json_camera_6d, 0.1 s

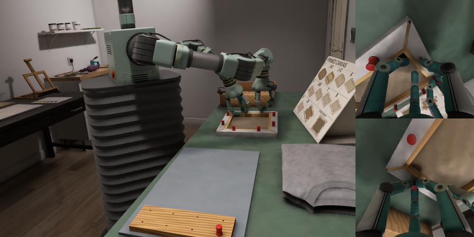R 410 -53 1414, 8 95 31, -98 2 20, 6, tips 0 -12 145, 9 5 145, -10 6 145. L 315 -36 1426, 43 85 31, 29 -46 84, 28, tips 0 22 147, 20 -11 147, -19 -11 146. Base. Camera 441, -8 -95 -29
{"right": {"position": [0.410, -0.053, 1.414], "rotation": [-0.183, 0.324, -0.928, -0.980, 0.018, 0.199], "gripper": 0.006, "thumb": [0.000, -0.012, 0.145], "index": [0.009, 0.005, 0.145], "middle": [-0.010, 0.006, 0.145]}, "left": {"position": [0.315, -0.036, 1.426], "rotation": [-0.855, 0.269, 0.443, 0.290, -0.459, 0.840], "gripper": 0.028, "thumb": [0.000, 0.022, 0.147], "index": [0.020, -0.011, 0.147], "middle": [-0.019, -0.011, 0.146]}, "base": [0.000, 0.000, 0.000]}

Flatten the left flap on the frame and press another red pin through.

{"right": {"position": [0.411, -0.043, 1.416], "rotation": [-0.183, 0.320, -0.929, -0.980, 0.015, 0.198], "gripper": 0.011, "thumb": [0.000, 0.007, 0.134], "index": [-0.015, -0.009, 0.126], "middle": [0.014, -0.008, 0.126]}, "left": {"position": [0.315, -0.028, 1.429], "rotation": [-0.860, 0.263, 0.438, 0.296, -0.442, 0.847], "gripper": 0.028, "thumb": [0.000, 0.022, 0.147], "index": [0.020, -0.011, 0.147], "middle": [-0.019, -0.011, 0.146]}, "base": [0.000, 0.000, 0.000]}
